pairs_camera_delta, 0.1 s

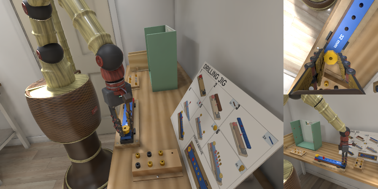R -66 127 636, 12 87 48, 81 -36 46, 32. Base. Camera 488, -12 -87 -47

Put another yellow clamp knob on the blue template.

position x=+0 y=+3 z=+2 grip=-10 | base forward=+0 left=+0 turn_left=+0.0
